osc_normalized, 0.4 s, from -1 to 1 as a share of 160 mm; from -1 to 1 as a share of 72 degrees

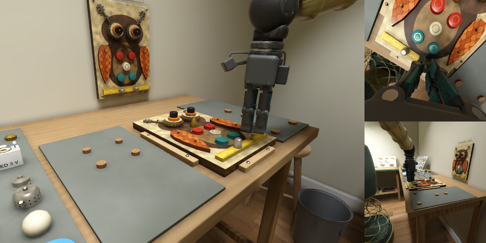R 505 -221 850, 0 0 -100, 34 -94 0, 13. Camera 288 202 1008, 69 -64 -34, -67 -74 3

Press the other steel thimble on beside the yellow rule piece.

[0.001, -0.004, -0.058, 0.000, 0.000, 0.000, 1.00]
